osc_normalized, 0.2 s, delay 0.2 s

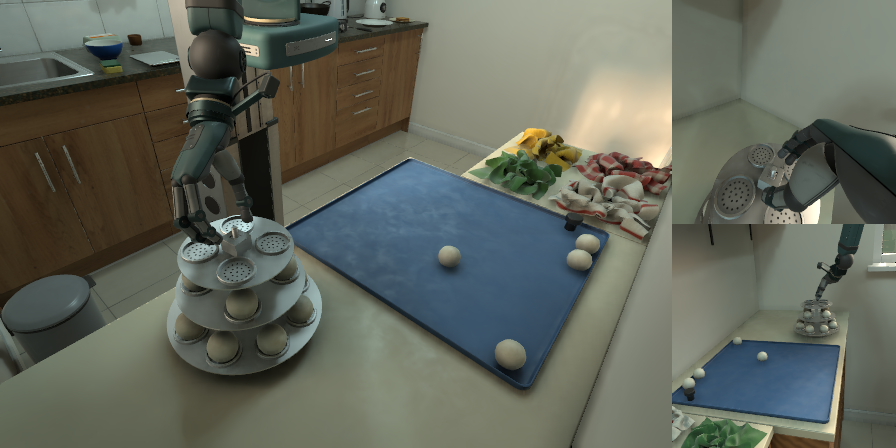R 367 -483 187, 46 -2 -89, -4 -100 0, 45, tips 15 17 125, 21 77 125, 4 77 125. Base. Camera 701 -770 494, -40 70 -59, 85 52 3

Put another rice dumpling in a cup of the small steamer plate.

[0.091, 0.134, 0.054, -0.006, 0.059, 0.121, -0.01, 0.000, 0.000, 0.000, 0.000, 0.000, 0.000, 0.000, 0.000, 0.000, 0.000, 0.000, 0.000]
